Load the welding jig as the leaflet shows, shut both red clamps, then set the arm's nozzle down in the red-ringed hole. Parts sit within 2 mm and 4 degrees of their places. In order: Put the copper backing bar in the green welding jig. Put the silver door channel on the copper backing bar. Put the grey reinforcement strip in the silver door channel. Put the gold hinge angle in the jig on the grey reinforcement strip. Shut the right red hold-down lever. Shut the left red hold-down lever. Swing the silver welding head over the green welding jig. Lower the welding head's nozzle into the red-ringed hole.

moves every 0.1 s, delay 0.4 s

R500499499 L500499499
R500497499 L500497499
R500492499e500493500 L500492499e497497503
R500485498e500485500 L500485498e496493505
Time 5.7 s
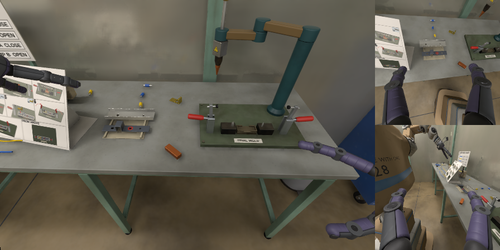C544 R554566286402509518518499598126t500426646i500574647e628581221 L421555337521573564598482488126t500575646i500426647e373503247 E519543

R500479498e500479499 L500479498e495487505
R500475498e500477501 L499475498e497482505
R500471499e501474502 L500471499e498479504
R500473499e501476502 L500472499e499479504
R500476499e500477500 L500476499e499480504
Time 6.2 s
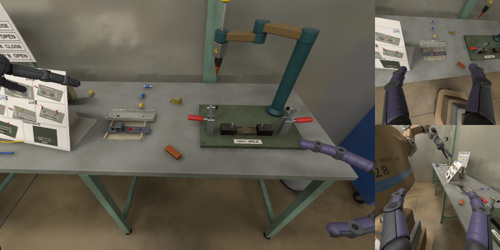C544 R554566286402509518519500598126t500426646i500574647e628579221 L421554337521573564598482488126t500575646i500426647e372503247 E519543

R500479498e500479500 L500479499e498481503
R500478498e500478500 L500478499e499481503
R500477499e500478501 L500476498e499480503
R500477499e500478501 L500477498e499480503
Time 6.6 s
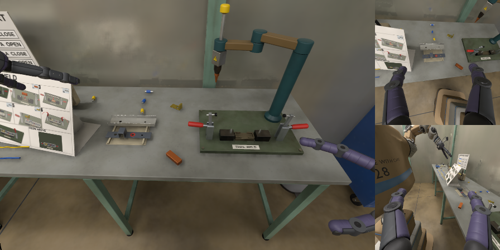C544 R554565286402509518518499598126t500426646i500574647e629580222 L421553337521573564598482488126t500575646i500426647e372505249 E519543

R500477499e500478500 L500477499e499480503
R500478498e500479500 L500478499e499481504
R500479498e500479500 L500479499e498482504
R500480499e500479500 L500479498e498482503
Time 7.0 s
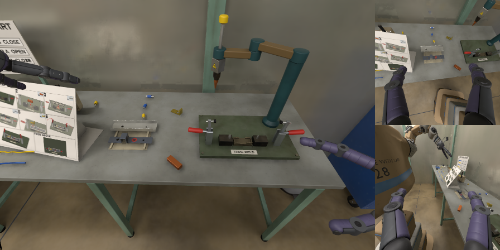C544 R555565286402509518518500598126t500426646i500574647e629580222 L421553338521573564598482488126t500575646i500426647e371506250 E519543

R500478499e500478500 L500478498e499481503
R500477499e500478500 L500477498e499481504
R500481498e500479499 L500481499e498483505
R500487498e499483498 L500487499e497488506
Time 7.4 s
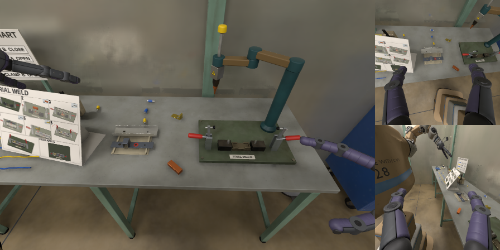C544 R555565287402509518518500598126t500426646i500574647e629580222 L421553338521573564598482488126t500575646i500426647e370507251 E519543

Re499491499 Le497495505
R500498499 L500497498
hold
hold
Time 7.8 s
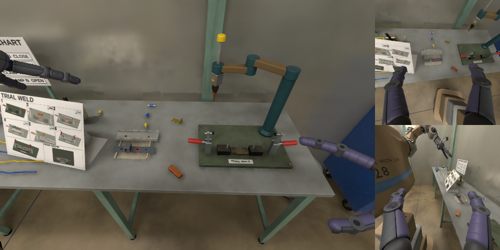C544 R555565287402509518518500598126t500426646i500574647e629579222 L421553338521573564598482488126t500575646i500426647e370509252 E519543

hold
hold
B501502505
B504506515
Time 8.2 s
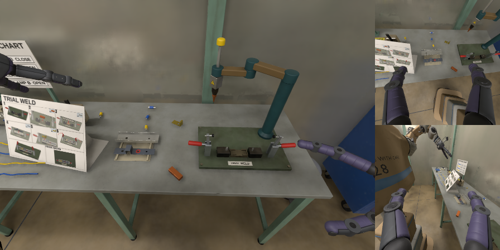C544 R555567287402509518518500598126t500426646i500574647e629580221 L421555338521573564598482488126t500575646i500426647e369511253 E519543

B506510527
L498500501 B509514537
B511517547
B513521557
B514525565
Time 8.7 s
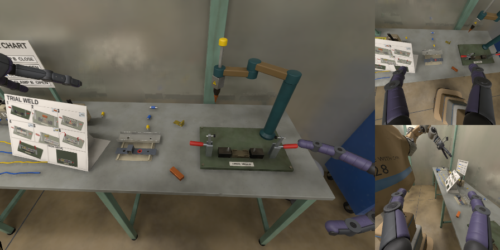C544 R555567287402508518518499598126t500426646i500574647e628580222 L421554338521573565598483488126t500575646i500426647e368510254 E519543

B516528571
B517529576
B518530581
B518532584
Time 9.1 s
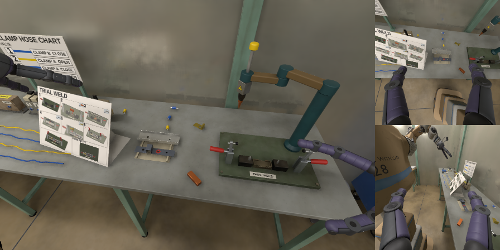C544 R555567287402509518518500598126t500426646i500574647e627580225 L421555338521574564598483488126t500575646i500426647e367510252 E519543

B518532584
B518531581
B517531579
B516530576
